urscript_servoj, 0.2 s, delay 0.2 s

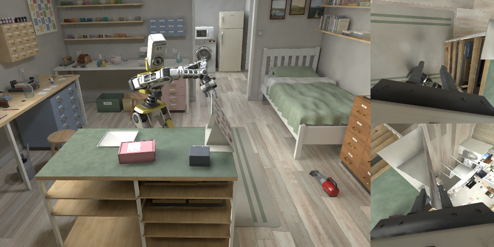R joints 113 -19 -115 47 -99 76 129, 612 85 1052, 70 -23 -68, 67 55 50, 31. L joints 132 76 -124 131 -90 80 -97, 368 292 961, 26 0 -97, 49 -86 13, 41. Torso joints 360. Base. Camera 1789 -1335 1704, -66 62 -42, 70 72 -3
servoj([1.9802, -0.3402, -2.0077, 0.8148, -1.7198, 1.3274, 2.2439]) # right
rq_move(184) # right
servoj([2.2990, 1.3313, -2.1618, 2.2901, -1.5760, 1.3968, -1.6868]) # left
rq_move(160) # left
set_torso([0.360])
set_base([0.000, 0.000, 0.0000])

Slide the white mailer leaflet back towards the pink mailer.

servoj([1.9806, -0.3397, -2.0074, 0.8156, -1.7195, 1.3271, 2.2443]) # right
rq_move(208) # right
set_base([0.000, 0.000, -0.0002])
